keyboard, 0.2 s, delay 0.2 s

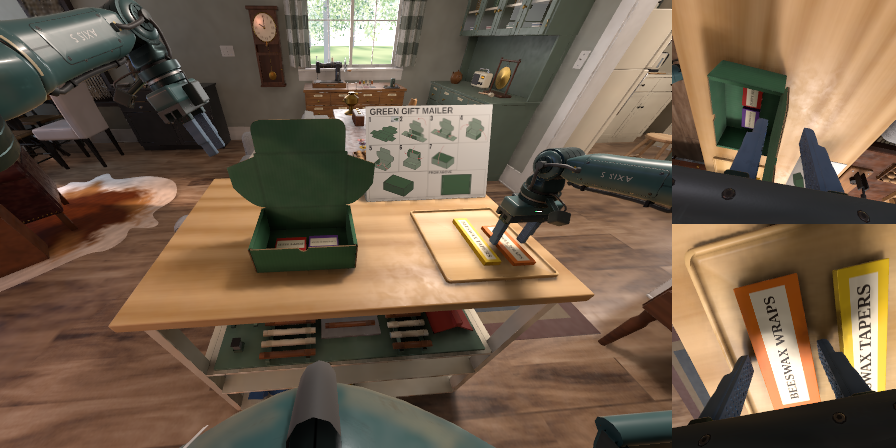R 453 405 428, 1 100 0, -100 1 -7, 66. L -266 182 487, 34 94 2, -6 1 100, 34. Base. Camera 1282, 0 64 77, 100 0 0

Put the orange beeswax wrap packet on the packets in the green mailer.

R> f1 x21
